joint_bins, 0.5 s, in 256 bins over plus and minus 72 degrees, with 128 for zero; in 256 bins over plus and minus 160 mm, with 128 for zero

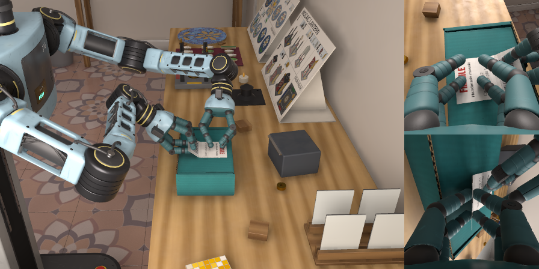R joints 64 21 -89 116 13 -95 91, 487 -5 88, 78 -1 -63, 63 -1 78, 0, tips 18 -5 131, 19 8 131, -19 8 131, -19 -6 130. L joints 61 16 -53 59 97 -79 19, 558 -9 98, -13 -74 -66, -98 18 0, 17, tips 18 17 131, 19 -16 131, -19 -16 131, -19 16 131. Torso joints 654. Base. Camera 496 -1034 766, 2 85 -53, 100 -3 -1

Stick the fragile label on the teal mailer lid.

128 128 128 127 128 129 128 0 128 128 128 128 128 128 128 128 128 128 128 128 128 127 128 127 127 128 127 39 128 128 128 128 128 128 128 128 128 128 128 128 128 128 128 128
